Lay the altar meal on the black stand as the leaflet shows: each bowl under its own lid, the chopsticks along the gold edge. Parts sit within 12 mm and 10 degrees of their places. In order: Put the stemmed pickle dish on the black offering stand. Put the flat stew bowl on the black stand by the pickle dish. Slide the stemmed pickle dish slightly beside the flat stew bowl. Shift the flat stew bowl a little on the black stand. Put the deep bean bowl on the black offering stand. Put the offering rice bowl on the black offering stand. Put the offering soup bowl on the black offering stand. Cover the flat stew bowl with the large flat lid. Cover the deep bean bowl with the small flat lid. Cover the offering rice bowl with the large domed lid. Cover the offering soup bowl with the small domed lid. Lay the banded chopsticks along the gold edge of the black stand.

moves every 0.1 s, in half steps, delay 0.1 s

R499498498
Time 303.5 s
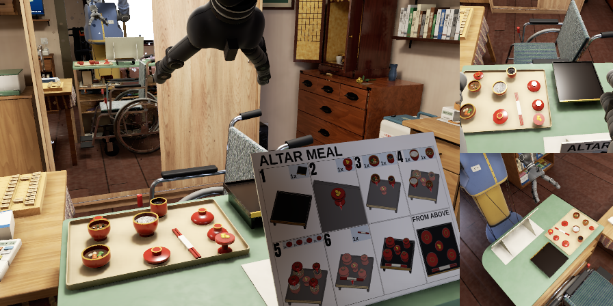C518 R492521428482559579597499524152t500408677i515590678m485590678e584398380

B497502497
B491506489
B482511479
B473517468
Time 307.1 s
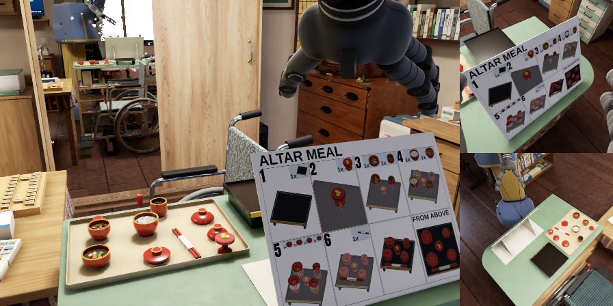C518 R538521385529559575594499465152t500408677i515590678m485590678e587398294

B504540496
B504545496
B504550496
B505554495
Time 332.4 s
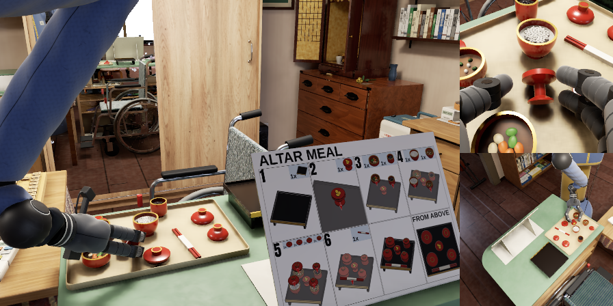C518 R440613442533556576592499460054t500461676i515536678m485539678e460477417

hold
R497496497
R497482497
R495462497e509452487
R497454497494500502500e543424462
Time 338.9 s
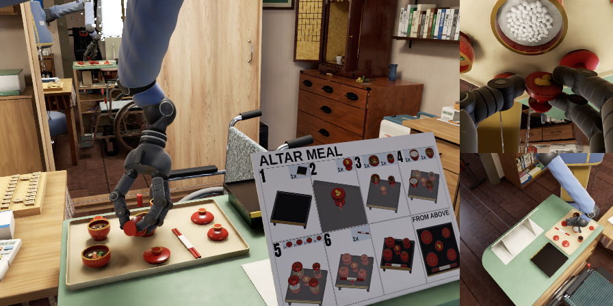C518 R451602450485584447595496468026t500477676i515527678m485524678e480465403

R581456519523516480500
R580468524527516477500
R573474526526516475500i500495499m500497499
R566478526526518475500t500505498m500496499
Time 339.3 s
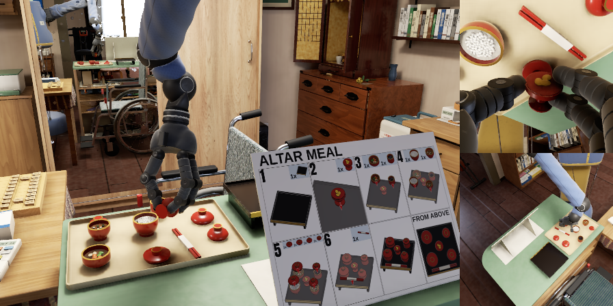C518 R468596455493593465589489455026t500477676i515527678m485524678e493457391

R563482527528516475500t500506498i500494499
R561486528528516475500m500496499e548510458
R559486530528516475500t500506498e545518463
R559490530526516475500m500495499
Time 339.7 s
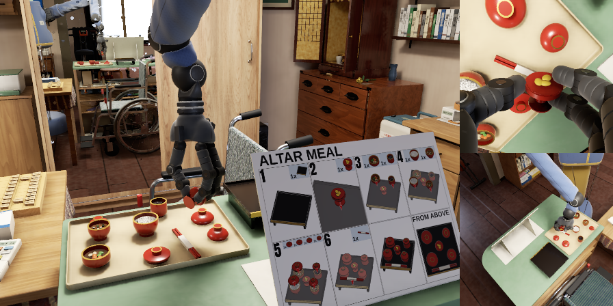C518 R483593462507599484580485442026t500477676i515527678m485524677e502456382

R554490534526516475500
R553492536528516475500
R553492536528518475500e523522485
R553494538528518475500e526538488
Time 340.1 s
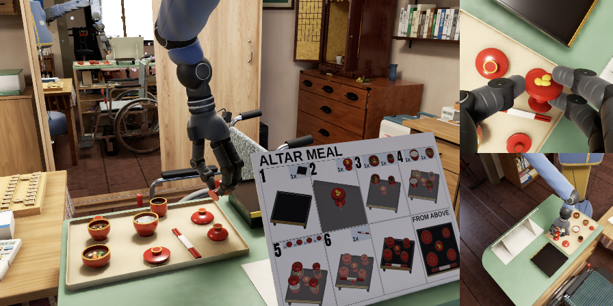C518 R496591471523597502569485429025t500477676i515527678m485524678e506456378

R553498543528516475500e518538497
R554498546528516475500e515544502
R550498550528516475500e507544510
R554502553528516475500
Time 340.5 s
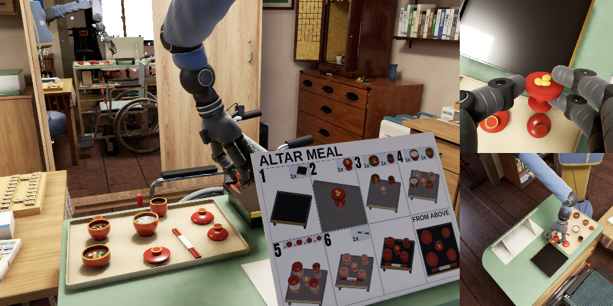C518 R509590481540590516557490418025t500477676i515527678m485524678e509464378

R551504560528516475500
R551506564526514475500
R549510565523512478500e484554536
R535520552518510482500e490568530
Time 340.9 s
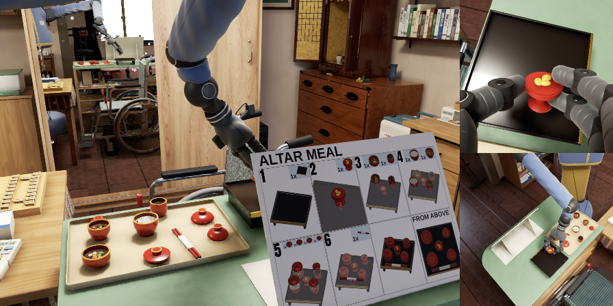C518 R521592495556579526546497411025t500477676i515526678m485524678e506471384

R522522533513508488500e492556523
R507512517508502491500
hold
Rm500496499
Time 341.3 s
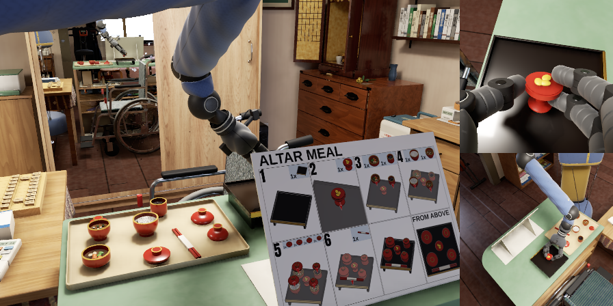C518 R524595500561574529543500410025t500477676i515526678m485524678e505477387

R496498499502500499500t500504499i500496499m500497499
hold
R498500499501500498500
R496500501503500491500
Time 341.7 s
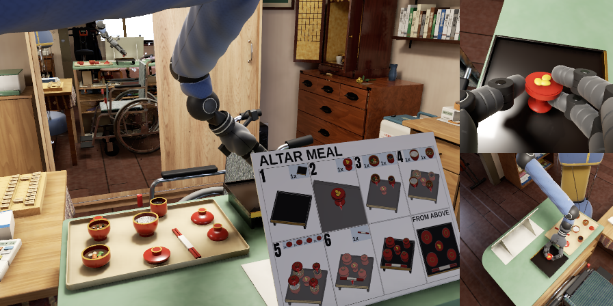C518 R524595500562573530543500410026t500477676i515526678m485524678e505477387

R494502502506500484500
R492504502506498479500
R494508502507498475500
R494510500510500470500
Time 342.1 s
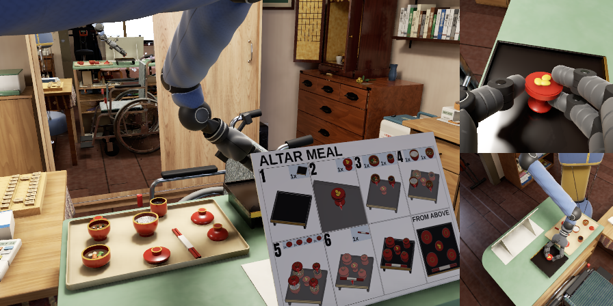C518 R524596501571562534544499410026t500477676i515526678m485524678e501480391

R494510500511500467500t500505498
R494508502511498467500t500506498i500495499m500496499
R496508501512498469500t500507498
R496508499511500474500i500494499
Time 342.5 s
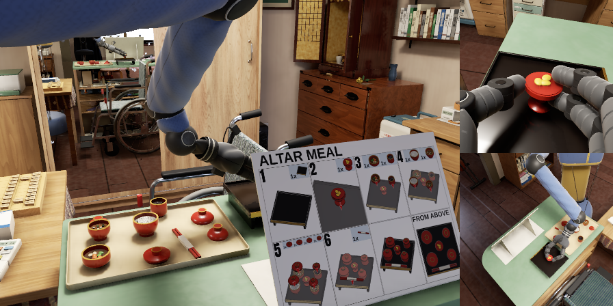C518 R523599501582542539544496410025t500477676i515526678m485524678e493486399

R496506499508500477500
R496506499505500482500m500495499
R496504499504500486500
Rt500505499i500496499m500497499
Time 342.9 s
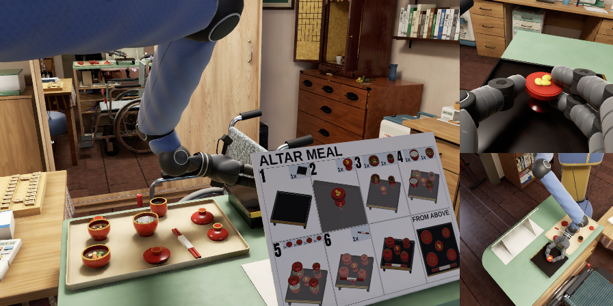C518 R523600502587529541544495410025t500477676i515526678m485524678e487493404

Rt500504499
hold
hold
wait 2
R498496501
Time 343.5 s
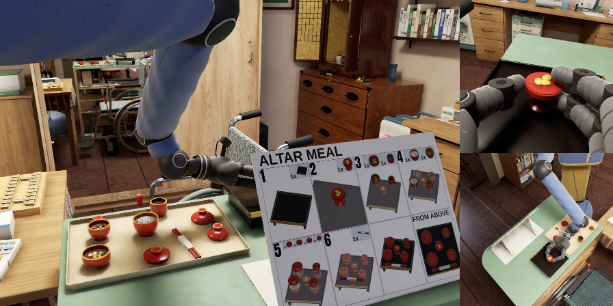C518 R523600502587528541544495410025t500477676i515526678m485524678e487494404

hold
hold
R495504497501500496500
R493510496502500493500
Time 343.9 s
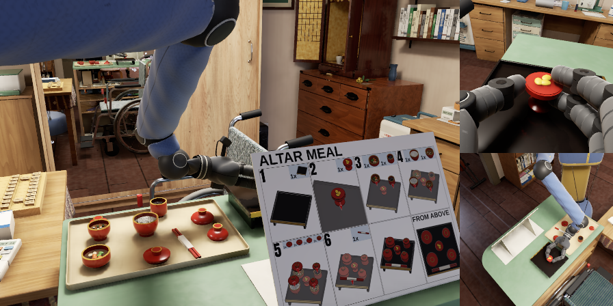C518 R523601502587527541544494410025t500477676i515526678m485524678e486495405

R493514496
R497512497
hold
R498500499
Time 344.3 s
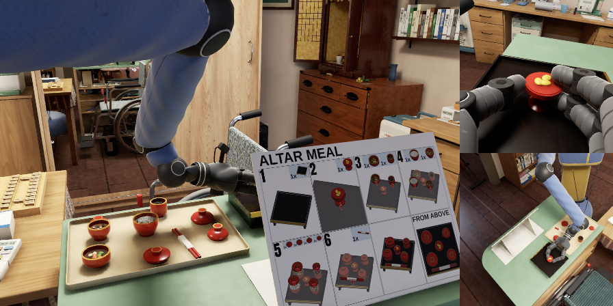C518 R523603501588525541543494410025t500477676i515526678m485524678e485498406

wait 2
Rt500502499i500499499m500499499
Rt500491500i500507500m500508500
Rt500480500i500516500m500518500
Rt500476501i500518501m500518501
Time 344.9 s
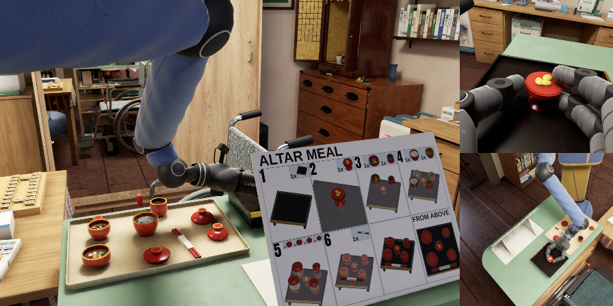C518 R523604501588525541543494410039t500470676i515532678m485530678e485498406

Rt500483500i500517500m500519500
Ri500512500m500515500
Ri500508499m500512500
Rm500508500
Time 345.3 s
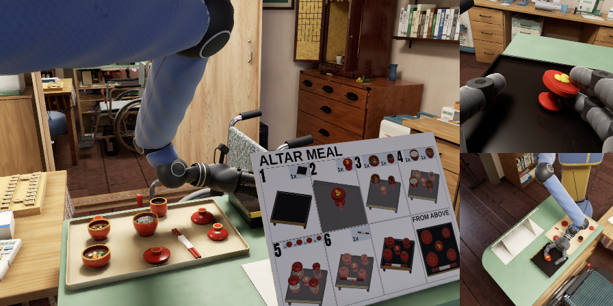C518 R523604501588525541544494410074t500453676i515550678m485549678e485498406

R497486497
R494468495i500499500m500501500
R479458485498498501500i500497500m500497500
R452466466496496501500i500495500m500494500e489460505
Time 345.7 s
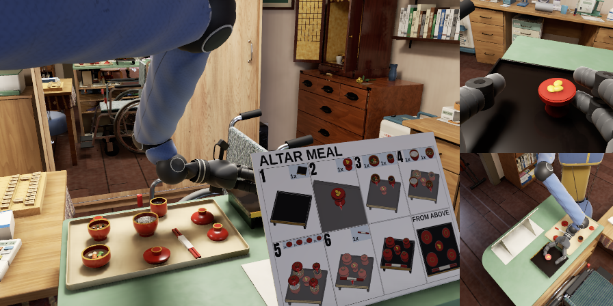C518 R521599500587526541544494411076t500453676i515551678m485552678e486494405

R429478451493494506500m500494500e473442514
R416488442490490509500e478438509
R414492436487488512500e496446495
R413500434484484515500e517454480
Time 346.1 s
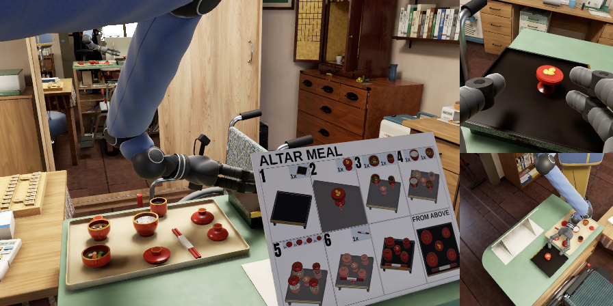C518 R505596488582534547552492415072t500453676i515547678m485547678e483480405

R413502434482482518500e525458474
R413502434480482518500
R412502437480480518500
R410502437481478520500
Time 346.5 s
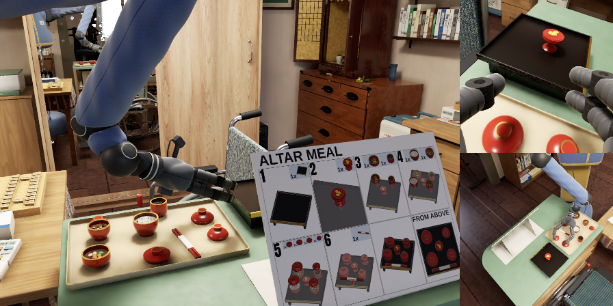C518 R487598474569550552565488425072t500453676i515547678m485547678e488471399

R410504437480478523500
R414504436479478521500
R412504437479476521500e548480450
R410506437478476523500e546486451
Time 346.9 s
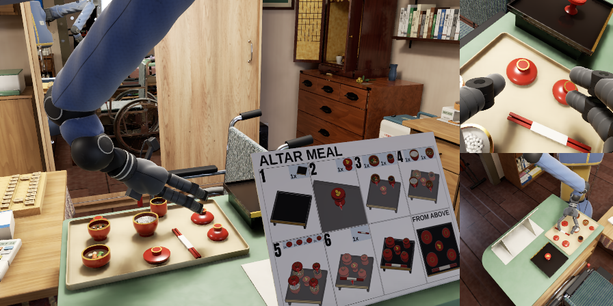C518 R468599460552566554578489439072t500453676i515547678m485547678e497465391

R413506439480478523500e544492453
R413506439479478521500
R412506437481478520500
R410506437483480520500
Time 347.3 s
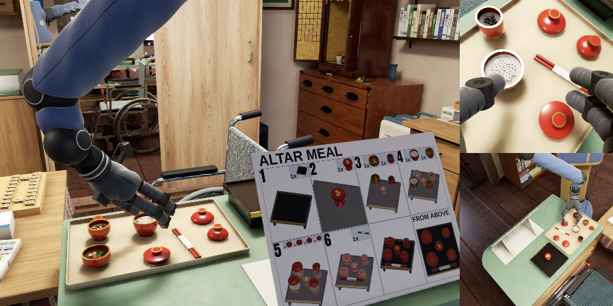C518 R450601447533580551588493453072t500453676i515547678m485547678e503464384

R413506441482482518500e525506478
R419504445486484515500e512506490
R429502452489486512500e510506493
R444500460490490509500
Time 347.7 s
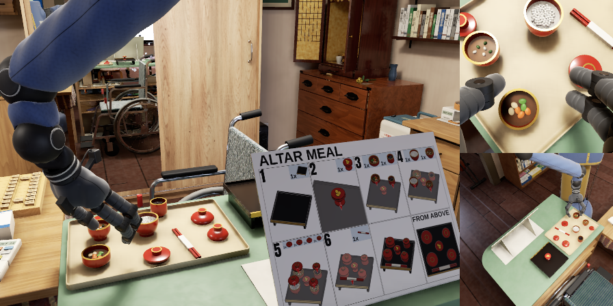C518 R433603435519587545593498465072t500453676i515547678m485547678e504464384

R463498476493494506500
R482500489
hold
hold
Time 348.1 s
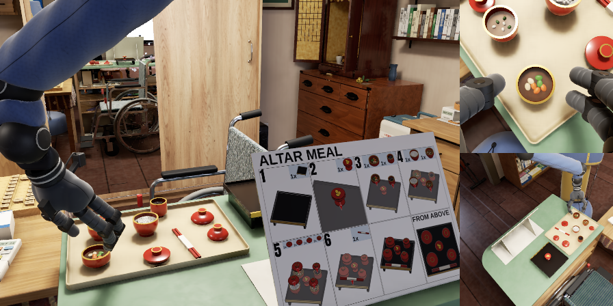C518 R429603431516589543594499467072t500453676i515547678m485547678e503464384

hold
R496512501t500502500i500498500m500498500
R497530503501500502500t500505500i500496500m500496500
R497538503t500502500i500499500m500499500
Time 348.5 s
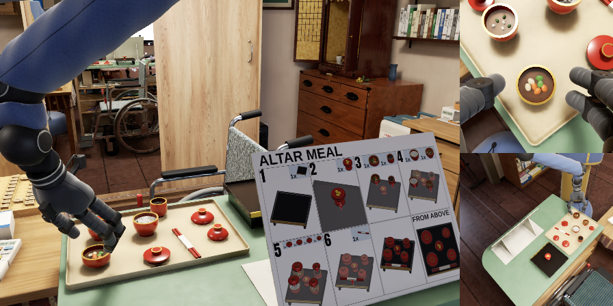C518 R429606432515589543594500467069t500454676i515545678m485545678e504468385

R498538501t500499500
R498530501
R496522499e501522504
R496510499
